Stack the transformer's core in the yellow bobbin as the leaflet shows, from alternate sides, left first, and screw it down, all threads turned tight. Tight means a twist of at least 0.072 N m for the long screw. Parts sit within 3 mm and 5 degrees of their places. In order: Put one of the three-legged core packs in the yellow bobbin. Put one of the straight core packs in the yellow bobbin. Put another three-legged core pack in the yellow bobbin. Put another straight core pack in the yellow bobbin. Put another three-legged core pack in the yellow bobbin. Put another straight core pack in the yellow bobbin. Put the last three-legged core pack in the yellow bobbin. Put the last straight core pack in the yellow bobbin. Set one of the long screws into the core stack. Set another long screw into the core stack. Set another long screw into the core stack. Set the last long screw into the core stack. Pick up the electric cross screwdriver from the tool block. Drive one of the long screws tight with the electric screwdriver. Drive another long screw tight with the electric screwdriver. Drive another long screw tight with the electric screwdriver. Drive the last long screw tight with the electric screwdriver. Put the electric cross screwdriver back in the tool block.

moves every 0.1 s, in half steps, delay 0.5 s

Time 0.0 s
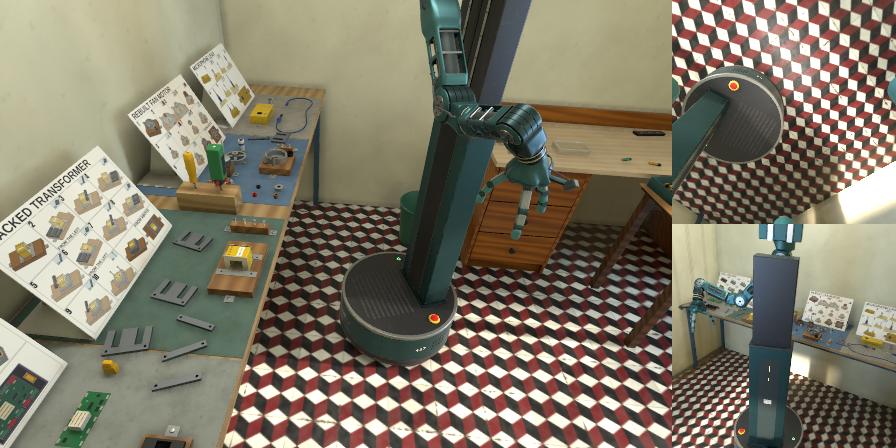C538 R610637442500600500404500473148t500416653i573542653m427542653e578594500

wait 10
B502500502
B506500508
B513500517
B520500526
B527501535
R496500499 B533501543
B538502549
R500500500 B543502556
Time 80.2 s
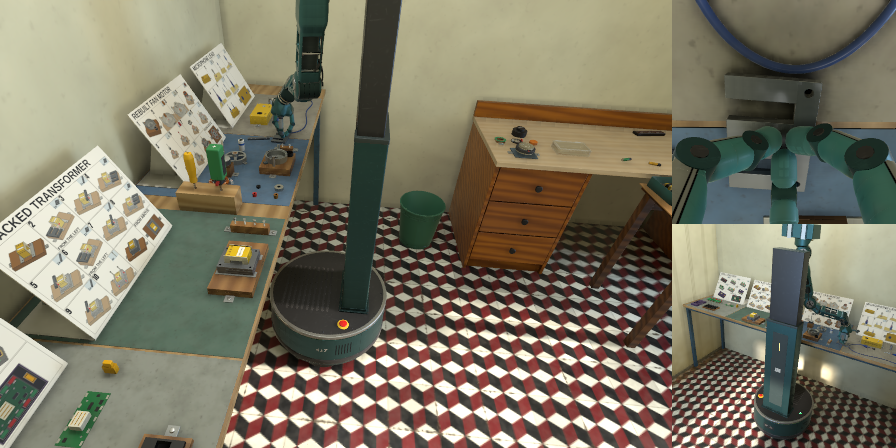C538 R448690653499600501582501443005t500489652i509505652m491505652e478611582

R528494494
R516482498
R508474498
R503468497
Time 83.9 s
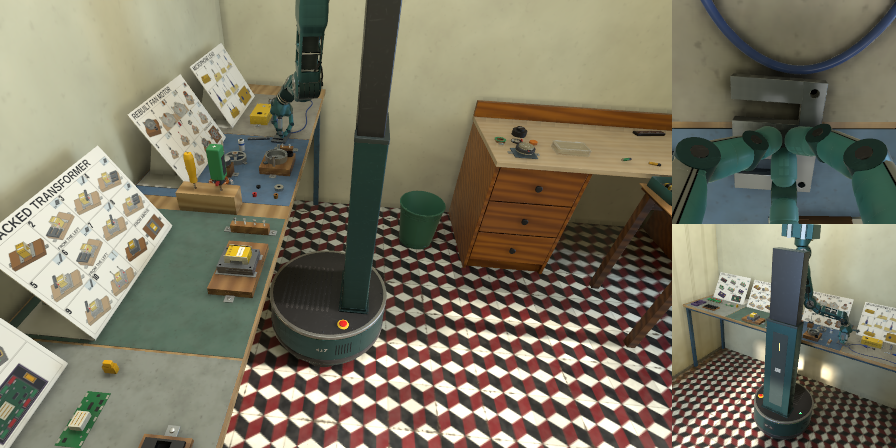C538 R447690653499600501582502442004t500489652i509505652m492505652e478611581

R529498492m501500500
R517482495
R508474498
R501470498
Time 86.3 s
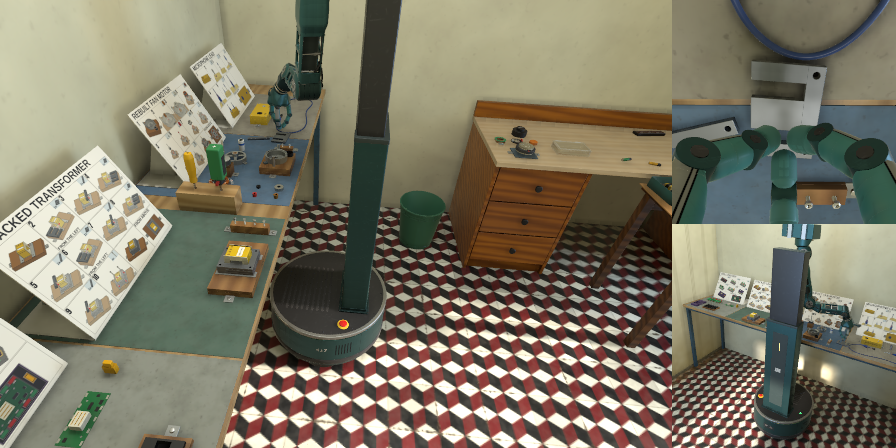C538 R445679652500600500582500443007t500488653i510506653m490506653e478612580

R500530500
R502522499
R504514499
R510512497
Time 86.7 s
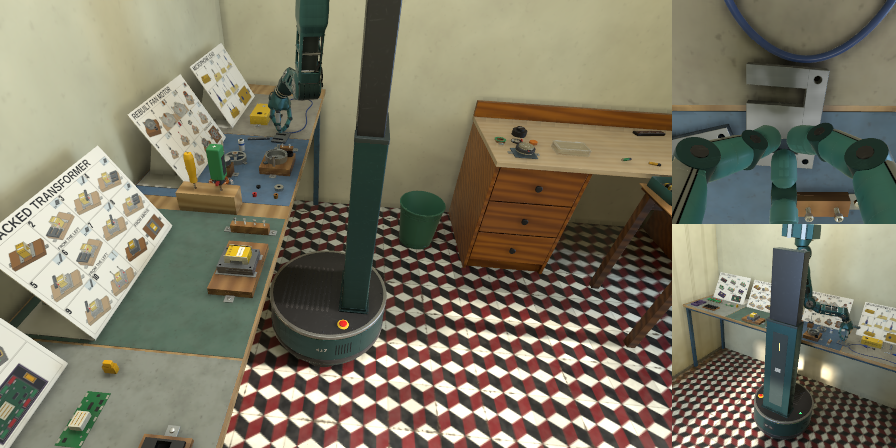C538 R445686652500600500582500443007t500488653i510506653m490506653e477611581

R519512495
R529512492
R537512490
R542512486
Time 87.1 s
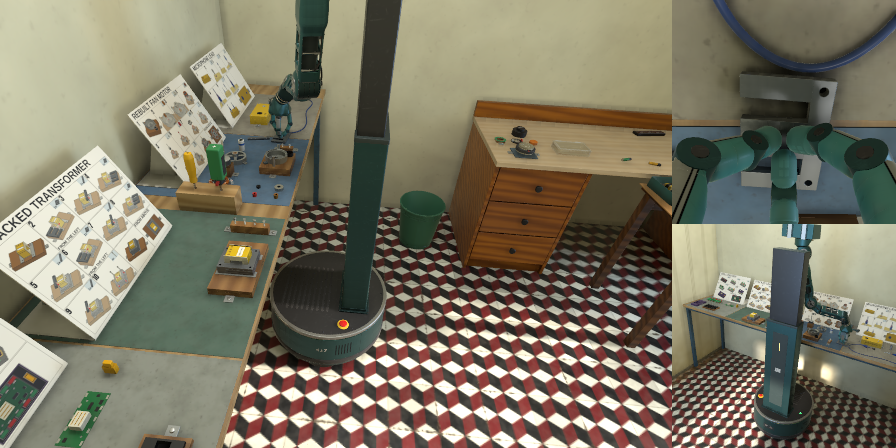C538 R445690653499600500582501443005t500489652i509505652m490506652e477611582

R544512486m498501501
R542512486i502501501
R542512486
R540510487i500500499
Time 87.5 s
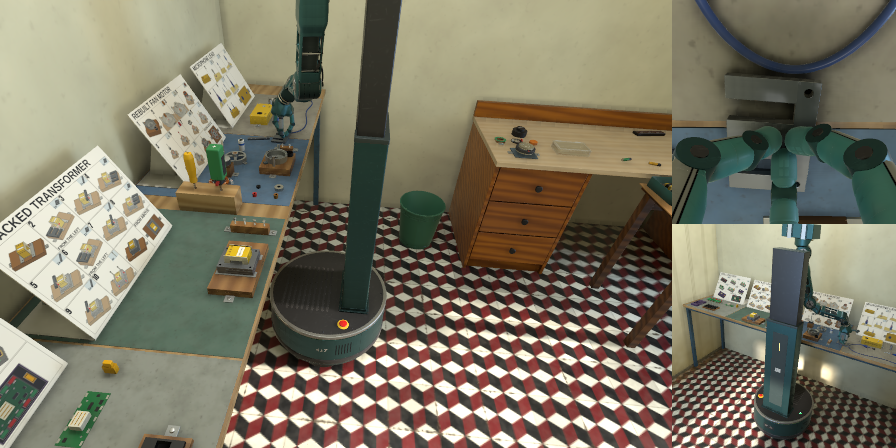C538 R448690653499600501582502443004t500489652i509505652m491505652e478611581

R528496494i499500500m501500500
R515484496
R508474498
R502468499
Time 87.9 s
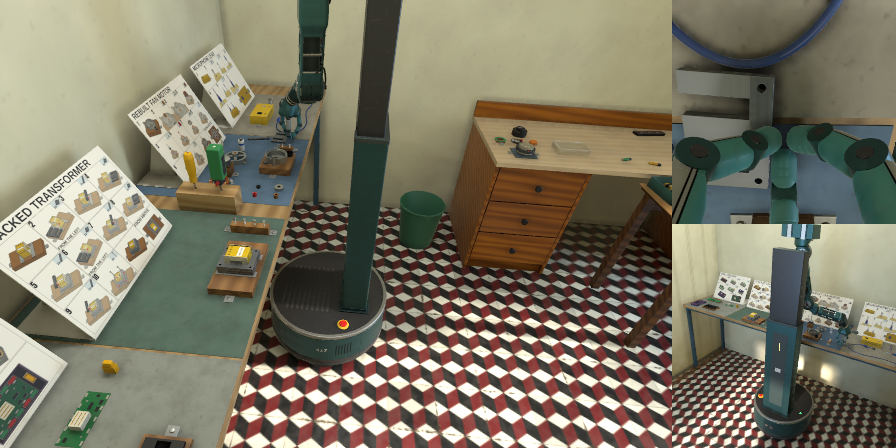C538 R456690651499600501582502443006t500489652i510506653m490506653e481612578

R500460500
R500458500
R500472500
hold
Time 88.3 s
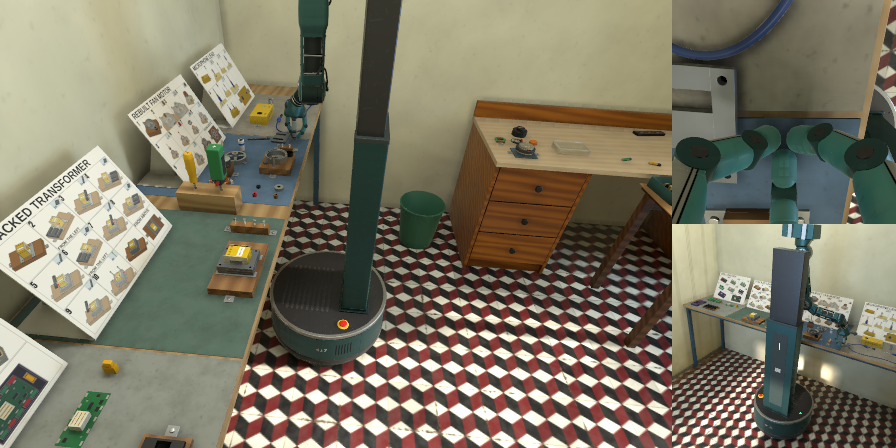C538 R462689649499600500582501443006t500488653i510506653m490506653e482613576

hold
R500500500
R496498501
R481494505
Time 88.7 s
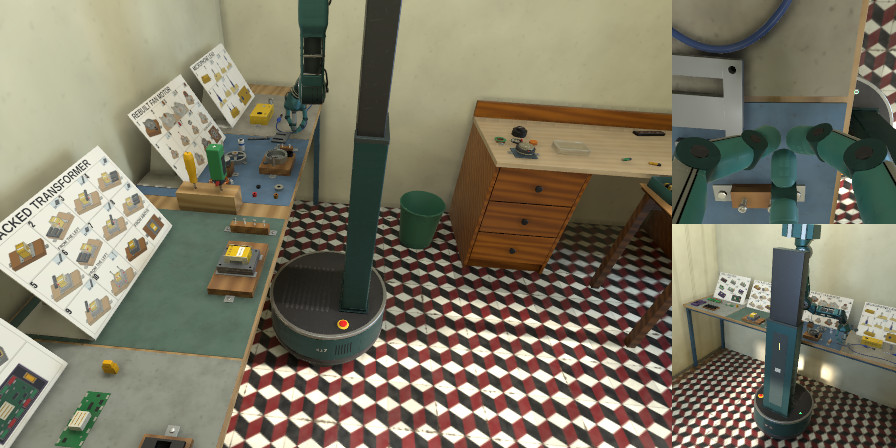C538 R462681649500600501582501443006t500488653i510506653m490505653e482613574

R461490509
R441486512
R429486514
R437496513
R458506507
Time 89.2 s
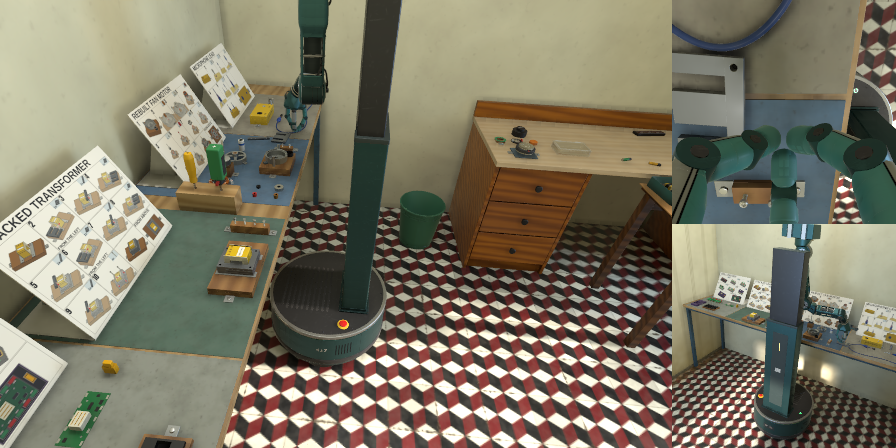C538 R462680649500600500582500443006t500488653i510506653m490505653e482613574

R480508503
hold
hold
hold
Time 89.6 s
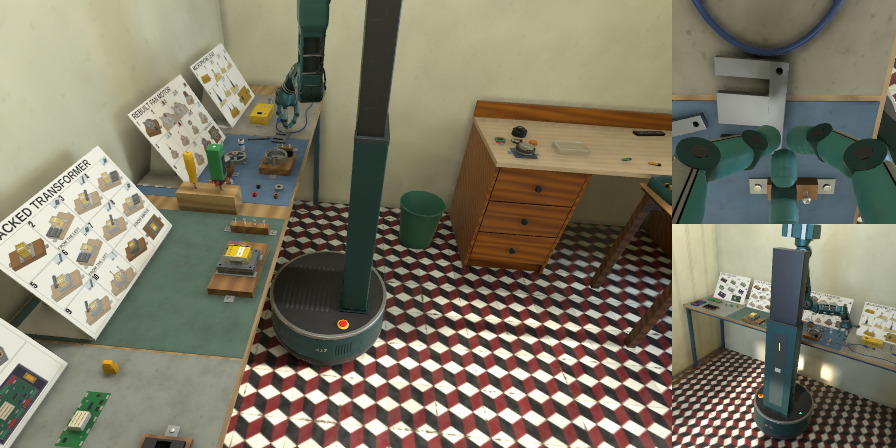C538 R451678651500600500582500443006t500488653i510506653m490505653e480612577

R500520500500502500500
R500540500
R500548500
R500540500
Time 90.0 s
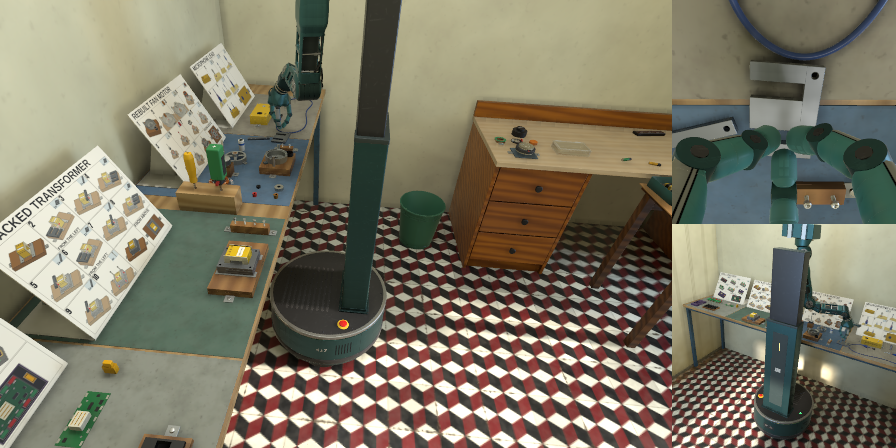C538 R445679652500600500582500443006t500488653i510506653m490505653e478612580

R500530500
R499522498
R504514499
R510512497
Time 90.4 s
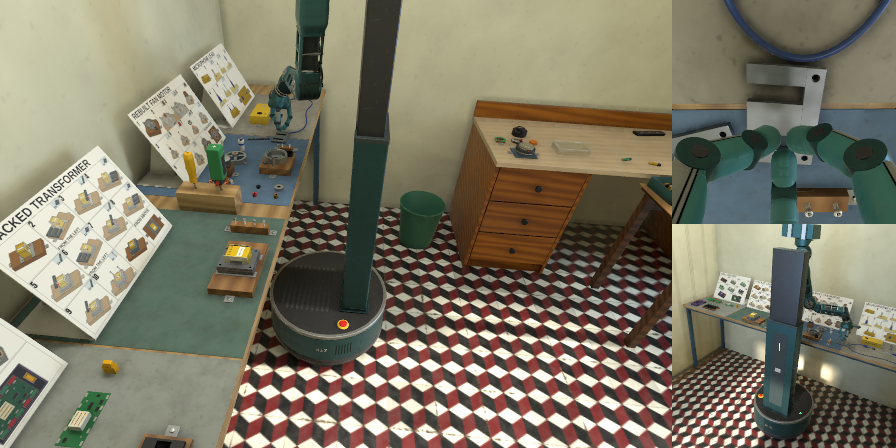C538 R445683652500600500582500443006t500488653i510506653m490505653e478612580

R519512495
R529512492i502501500m499501500
R536512488
R542512486m498501501
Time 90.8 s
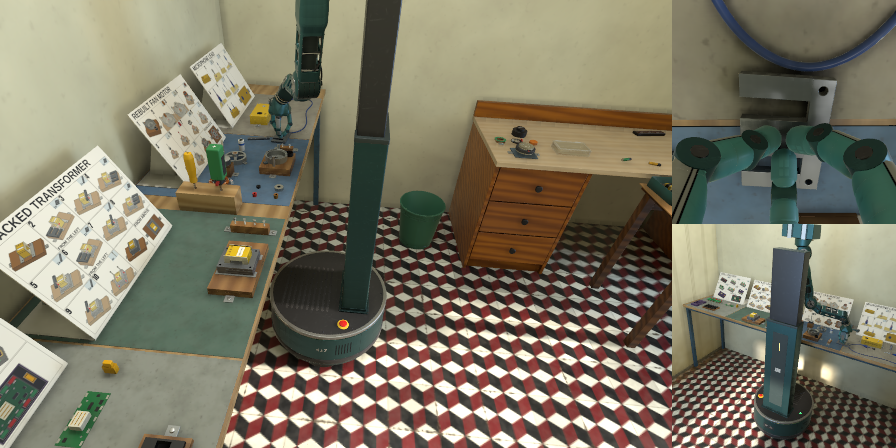C538 R445690653500600500582500443005t500489653i509505652m491505652e477611582

R544512486i502501501m498501501
R542512486
R542512486i500500501
R540510487i499500500
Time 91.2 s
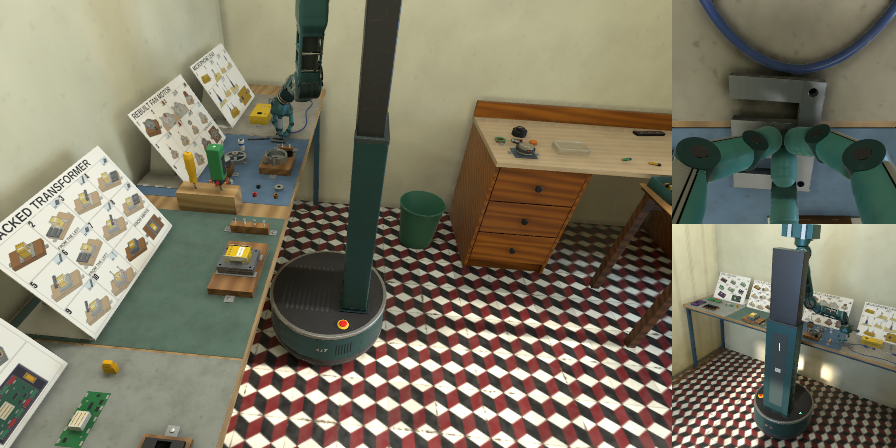C538 R448690653499600501582501442004t500489652i508505652m491505652e478611581

R529498494m501500500
R518482497
R508474498
R501468498
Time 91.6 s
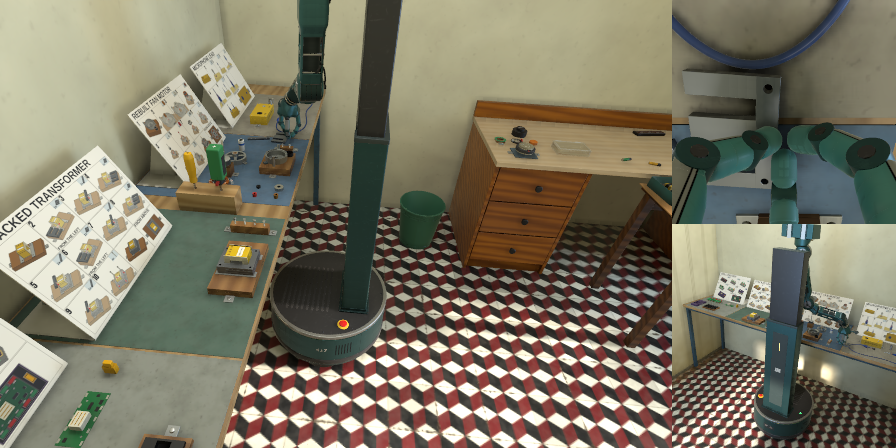C538 R455690651499600501582502443006t500489652i510506652m490506652e480612578

R500462500
R500458500
R500470500
hold
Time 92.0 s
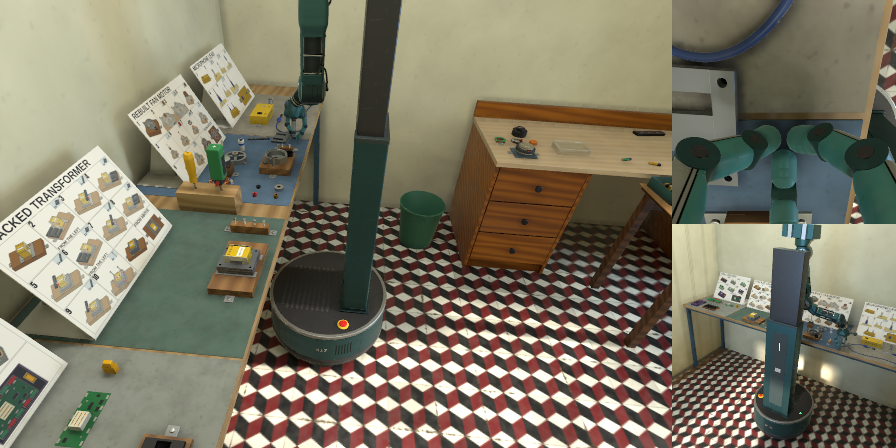C538 R462690649500600500582501443007t500488653i510506653m490506653e482613576

hold
hold
R475504507500488500500
R452510513500478500500
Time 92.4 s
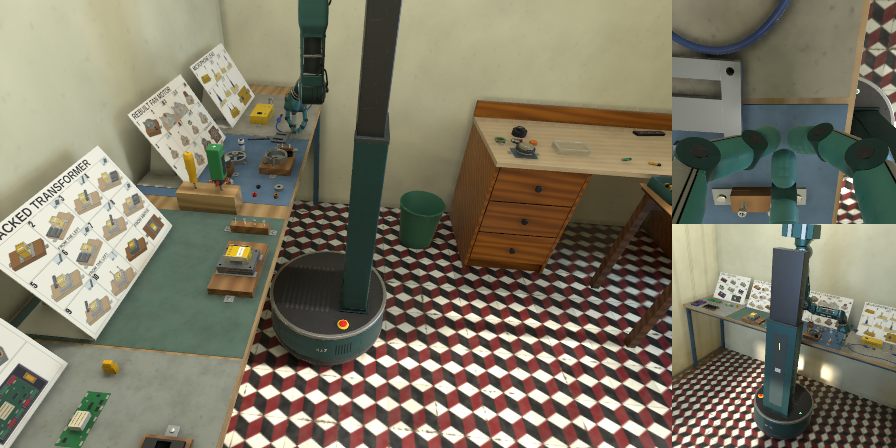C538 R462681649500600501582501443006t500488653i510506653m490506652e482613574

R433512519500470500500
R425512521500466500500
R421512522500464500500
R425514521500466500500
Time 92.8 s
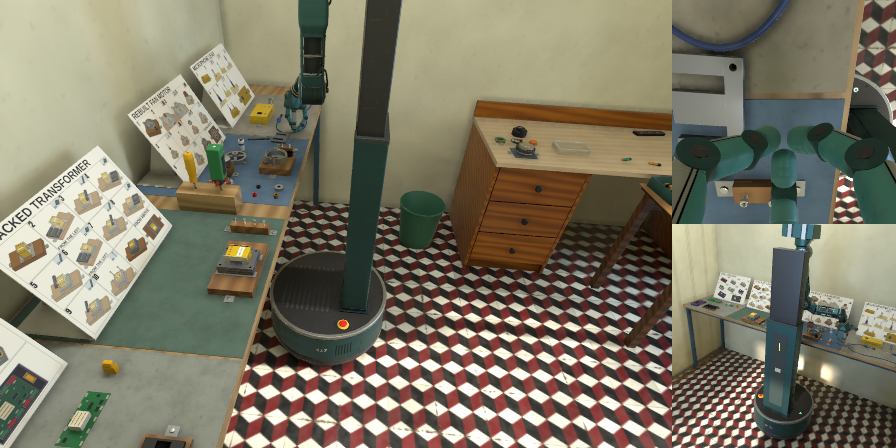C538 R462680649500600500582500443006t500488653i510506653m490506652e482613574

R433516519501470502500
R446516515501474502500
R467520509501484502500
R487522504
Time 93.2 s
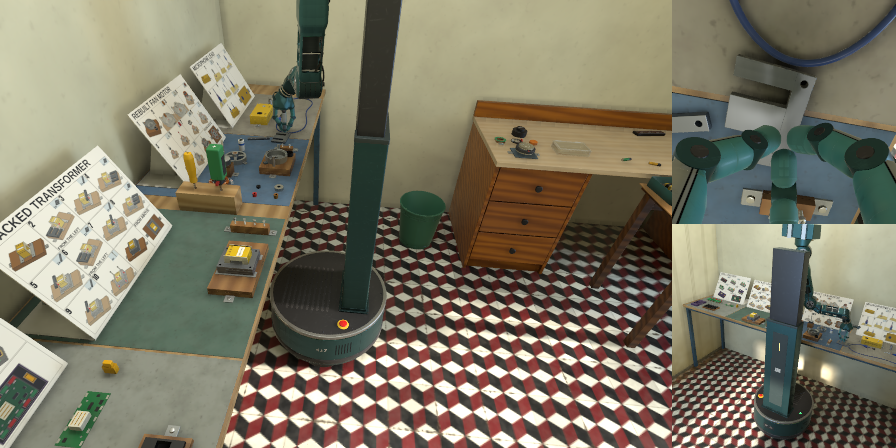C538 R447683653500600500593500463006t500488653i510506653m490506652e479611582

R498524499
R506520498500500500500
R514514498
R522506496
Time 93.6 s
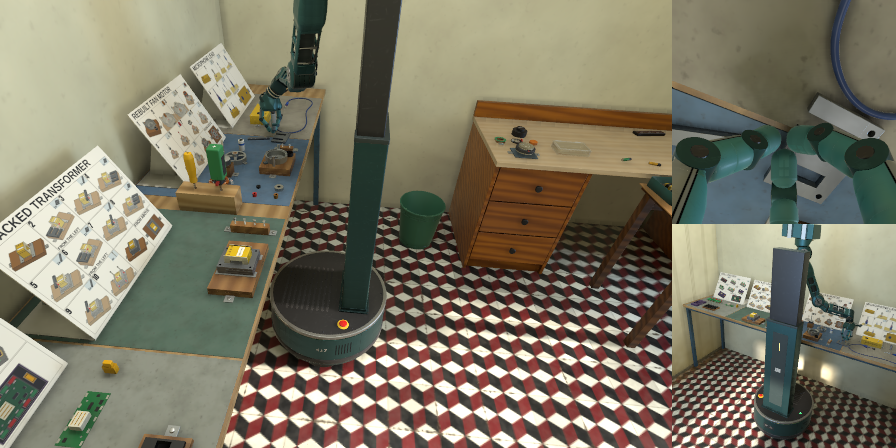C538 R434687657500600500599500483006t500488653i510506653m490506652e472607594

R531502493
R537500492
R540500493m498501501
R538500494
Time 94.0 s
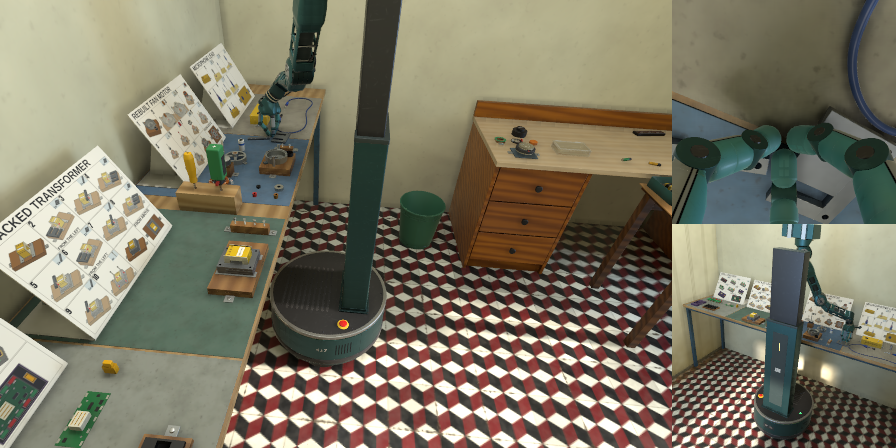C538 R434691657500600500599500484006t500488653i510506653m490506652e471605597

R536500494m497502501
R534500495
R528494494
R520486497
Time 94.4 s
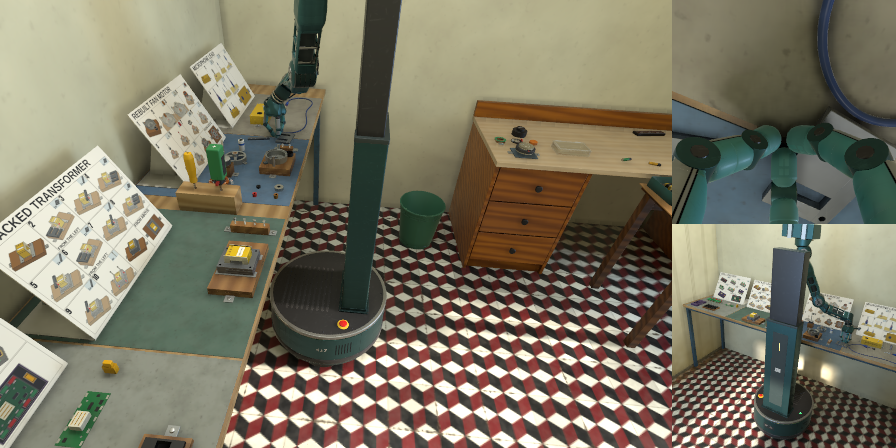C538 R440691655500600500599500484005t500488653i510506653m492505652e473606595

R508470498m498501501
R500458500
R498450501m501500500
R498452501
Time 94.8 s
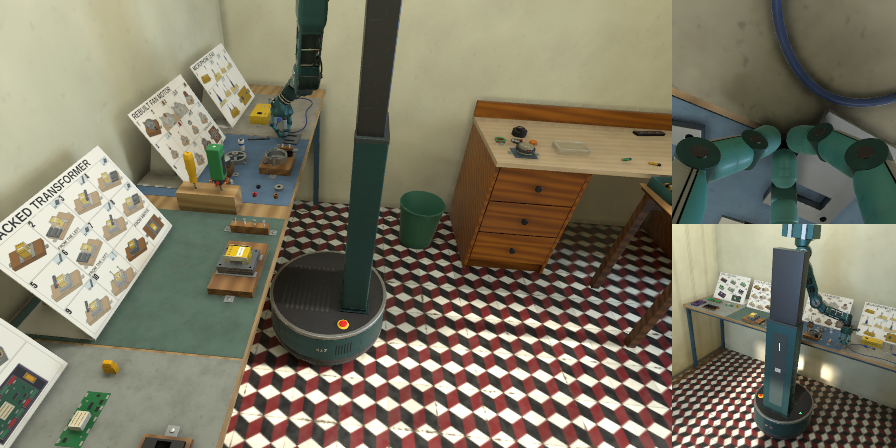C538 R448691654500600500599500484006t500488653i510506653m490506652e477608592

R498468501
hold
hold
hold
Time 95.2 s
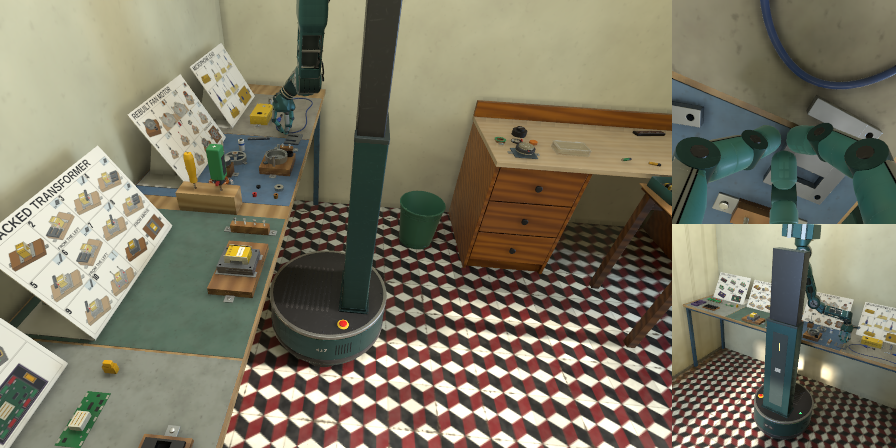C538 R449684654500600500599500484008t500488653i510506653m489507653e478609589

R507500490500498500500t500498500i502501500m498501500
R515500479500496500500t500492500i507504500m493504500
R511500480t500487500i512507500m489507500
R504498493500498500500t500484500i515509500m486508500
Rt500483499i516509500m484509500
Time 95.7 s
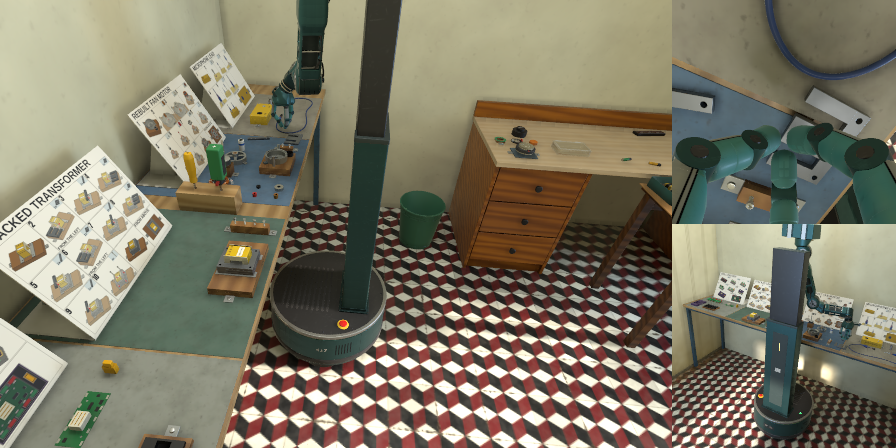C538 R449679654500600500599500484007t500488653i510506653m490506653e478610587

Rt500483499i516509500m484509500
Rt500482500i516509500m483510500
Rt500482500i516509500m484509500
Rt500482500i516509500m484509500
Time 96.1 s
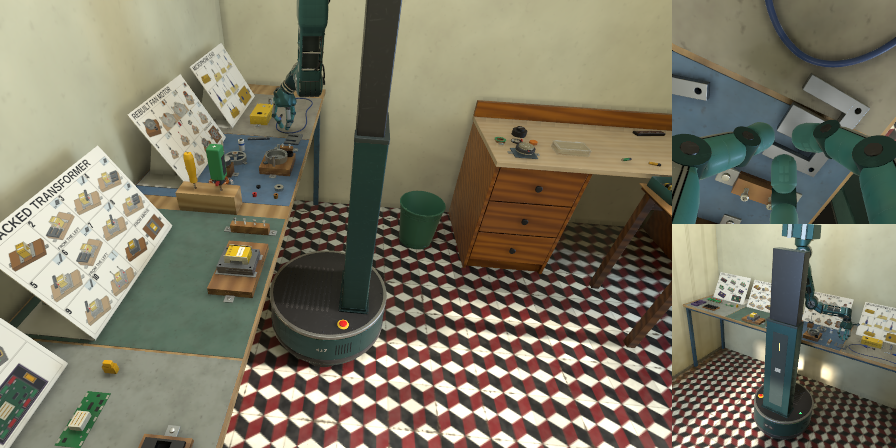C538 R451679651500600500599500486020t500481653i515509652m484509652e479611584

Rt500483500i517510500m484509500
Rt500483500i516509500m484509500
Rt500489500
Rt500510500
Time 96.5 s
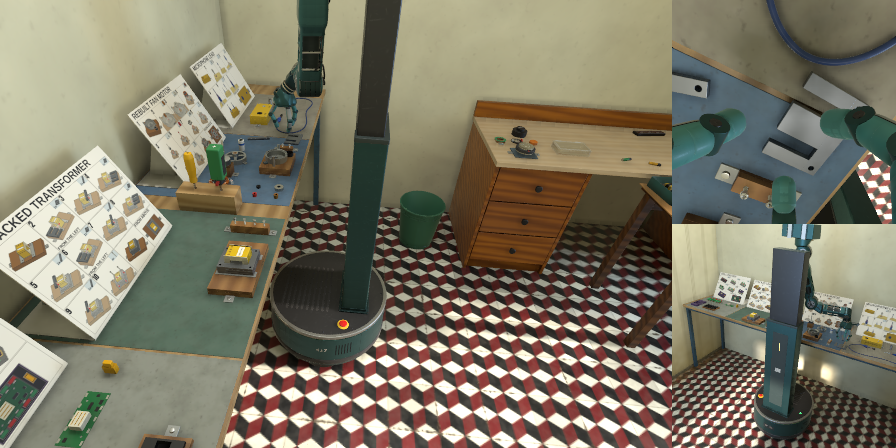C538 R451679651500600500599500486064t500459652i534520653m466520653e479611584

Rt500518500
hold
hold
hold
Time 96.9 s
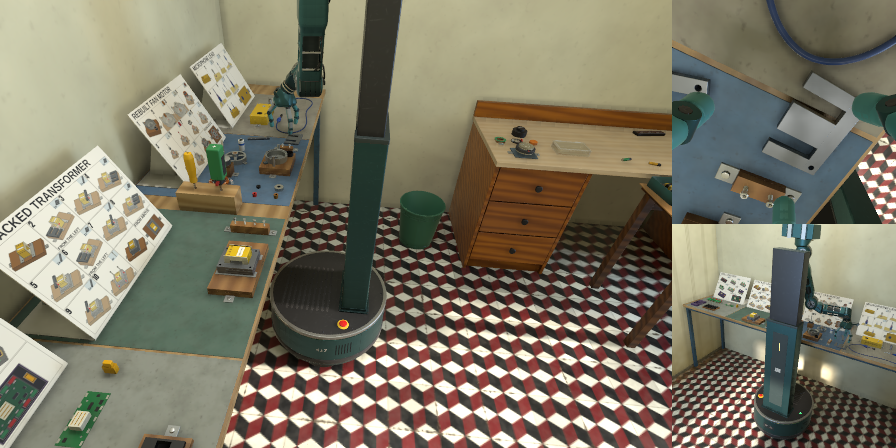C538 R451679651500600500599500486109t500436653i554531653m446531653e479611584

hold
hold
hold
hold
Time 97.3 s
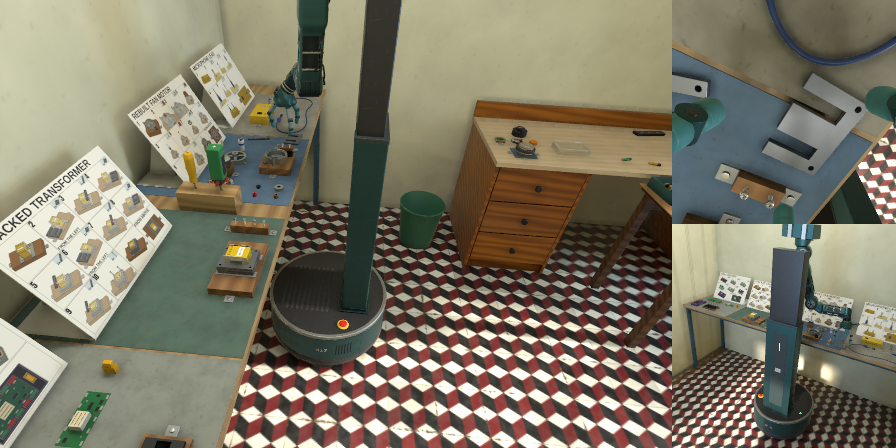C538 R451679651500600500599500486110t500448653i560534653m440534653e479611584

hold
R500528500
R500552500
R501558498
R500544500
R500526500
hold
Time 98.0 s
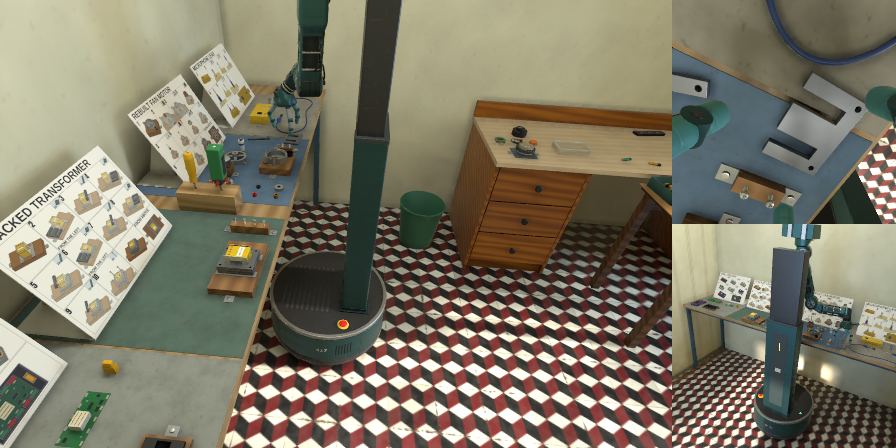C538 R451679651500600500599500486109t500450653i560534653m440534653e479611584

hold
hold
Ri486492501m514492501
hold
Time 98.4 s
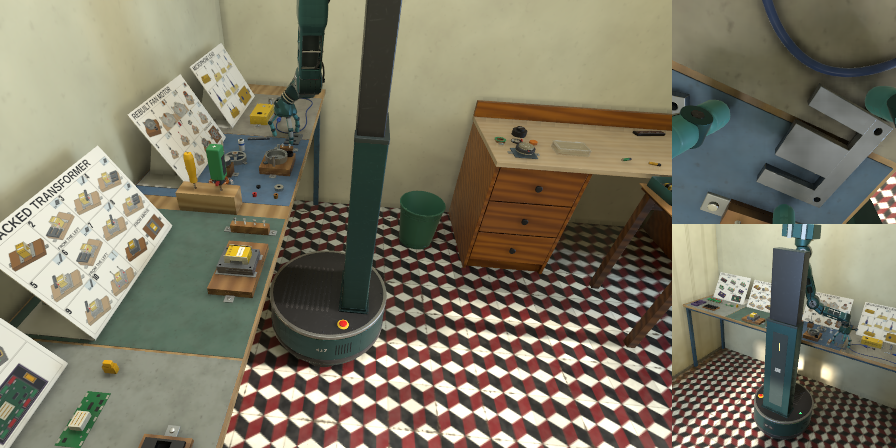C538 R451690651500600500599500486109t500450653i560534653m440534653e479610587

Ri488493500m512493500
Ri488493499m512493499
Ri486492499m515492499
Ri484491499m517490499
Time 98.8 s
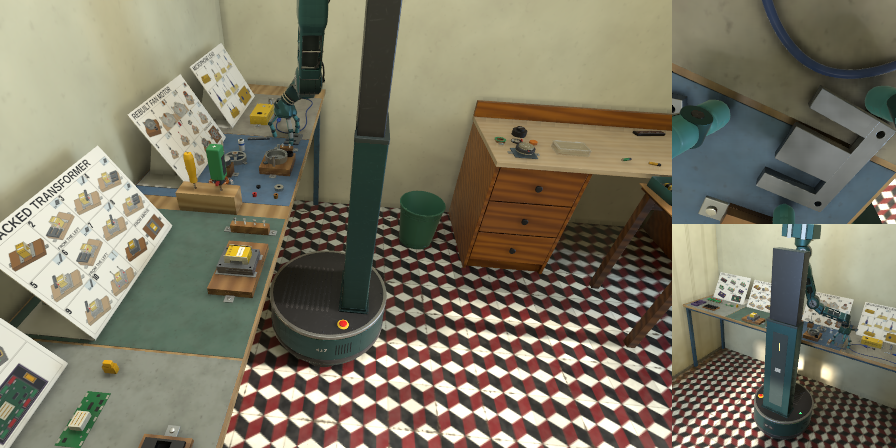C538 R451690651500600500599500486105t500450653i557533653m443533653e479610587

Ri483490499
hold
hold
R499496498
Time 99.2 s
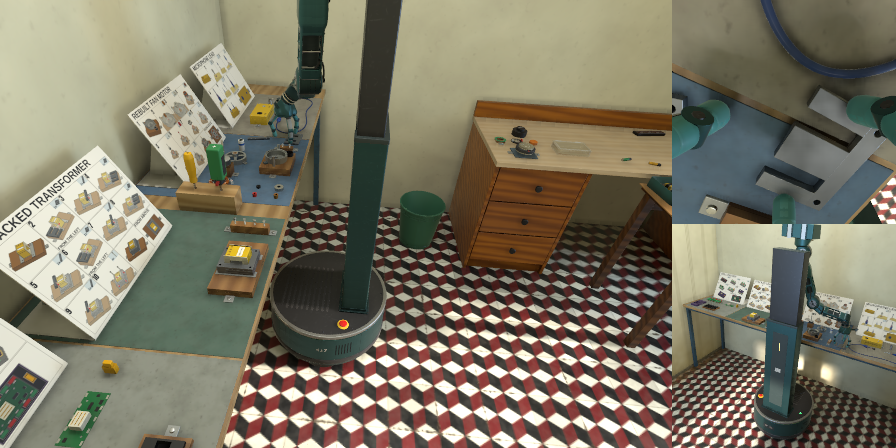C538 R451690651500600500599500486092t500450653i549528653m451528653e479610587

R497484497
R487462491500498500500
R476440482500494500500
R462420469500490500500
R449406458500488500500
R443398453500486500500
R442398454498484501500
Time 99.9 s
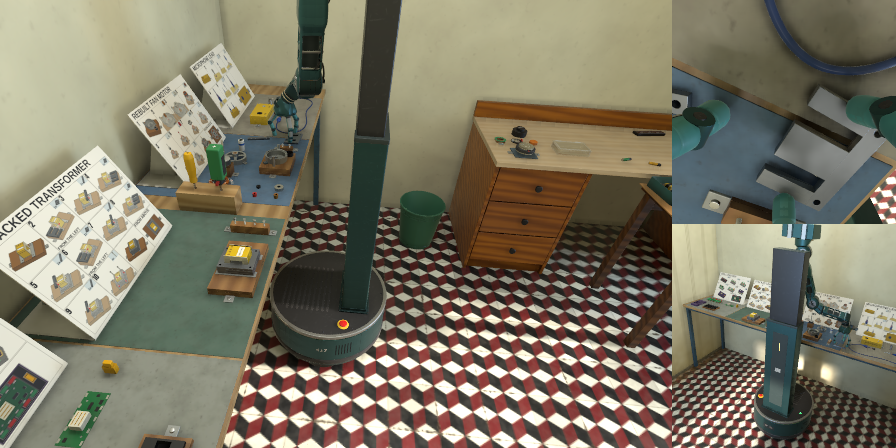C538 R451688651500600500599500486092t500450653i548528654m451528653e479610586

R442400454498482501500
R442400454498480501500
R442398454499478498500
R443398452499478498500
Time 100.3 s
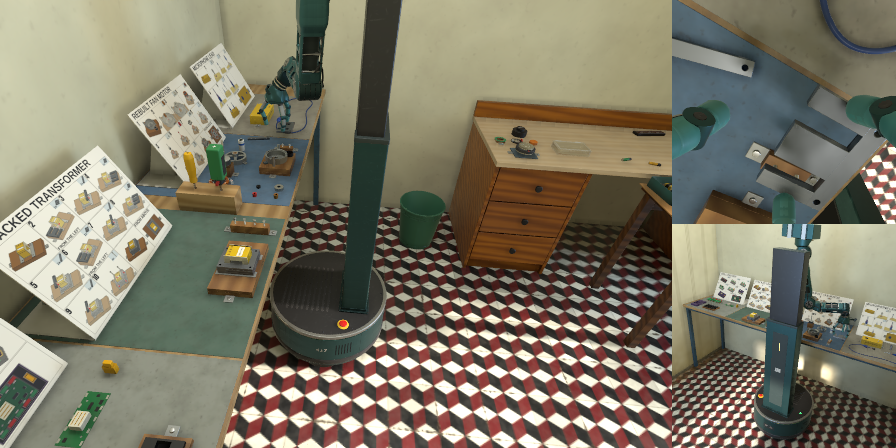C538 R442671644500600501600500493092t500450653i548528654m451528654e478612580

R446406440498478501500
R448416425498476501500
R458436408498474501500
R468454393498474501500
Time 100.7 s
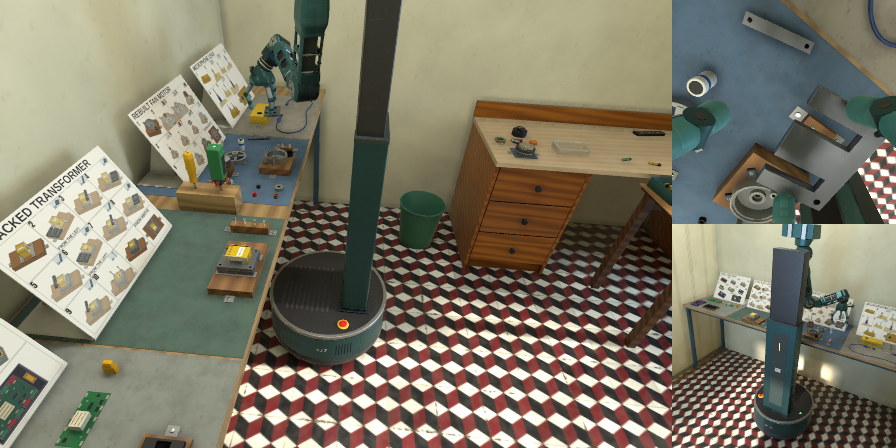C538 R430650634500600500600500507092t500450653i548528654m451528654e476612577

R481476381498474501500
R488488375500474500500
R490496374500474500500
R490500376498472499500
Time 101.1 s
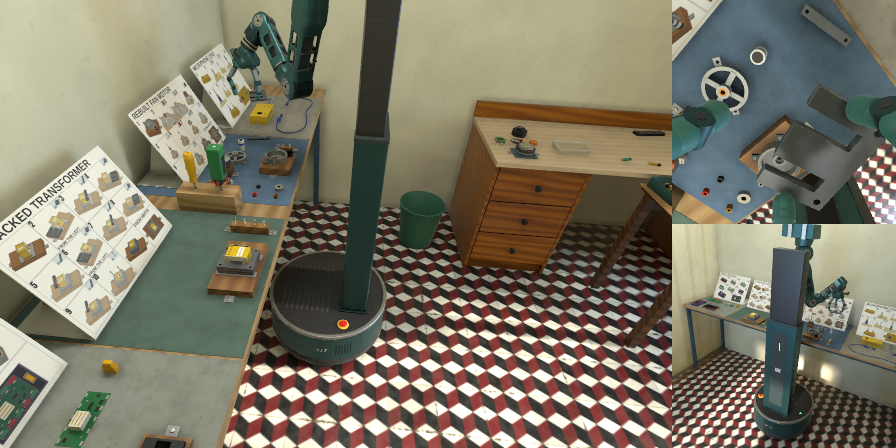C538 R419631620500600501597500523092t500450653i548528654m451528654e470611580

R490500376498470499500
R492500375498472499500
R492500374498472501500
R492500374498470501500
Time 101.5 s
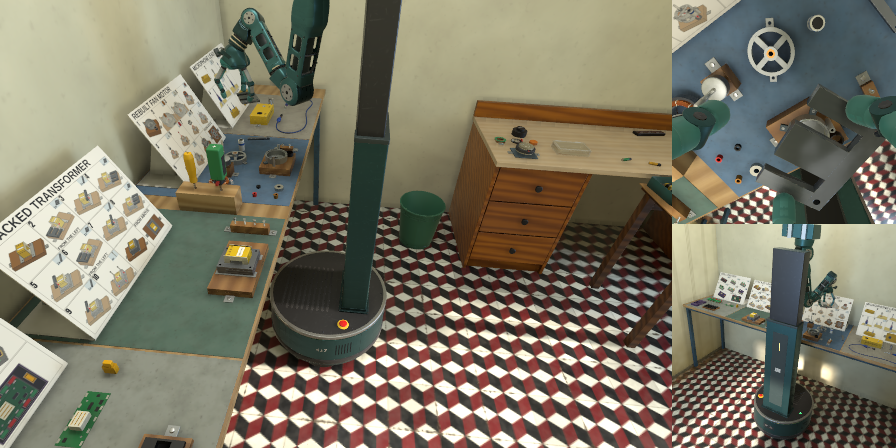C538 R416627595499600501591500541092t500450653i548528654m451528654e470612572

R490500374498470501500
R490500374498472499500
R490500374498472499500
R490500374498472501500
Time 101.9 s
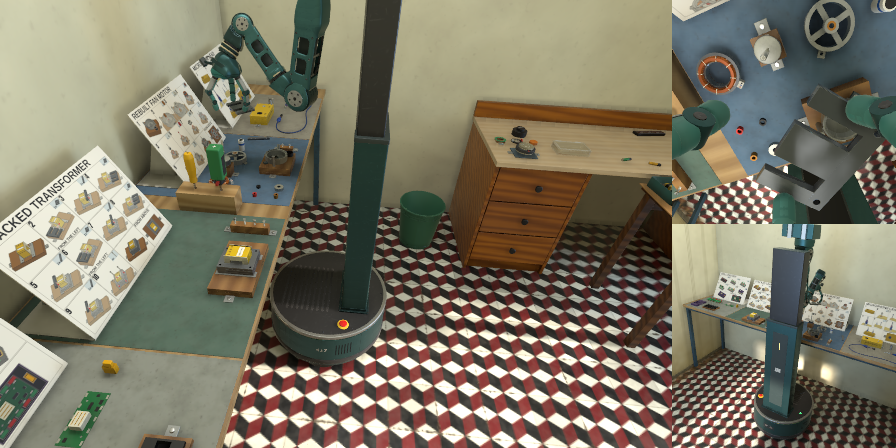C538 R414627570500600501581499558092t500450653i548528654m451528654e474614564

R490498374498472501500
R492498374498474501500
R491498372498474501500
R492500374498474501500
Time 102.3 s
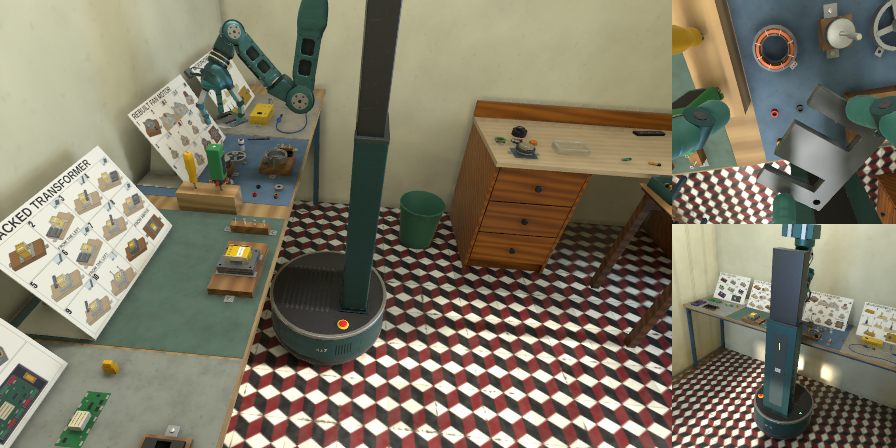C538 R413627543500600501568499574092t500450653i548528654m451528654e474614560

R496506374498474501500
R505512376498476499500
R519526381499476498500
R533540389500478500500
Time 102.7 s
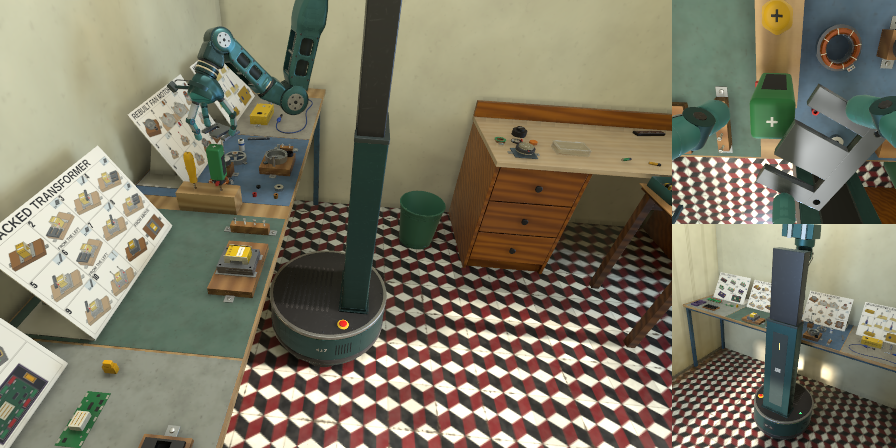C538 R411627517500600501552499585092t500450653i548528654m451528654e467612554

R549554401498478501500
R561562412498480501500
R565570422498482501500
R567574427498482501500
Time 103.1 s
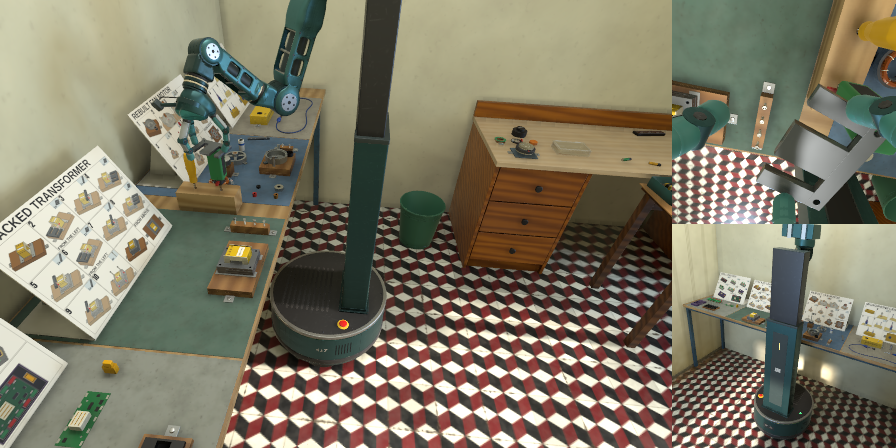C538 R412629492500600500536500593092t500450653i548528654m451528654e461609543

R567574429498484501500
R564568432500486500500
R553556444500490500500
R538540458498492501500
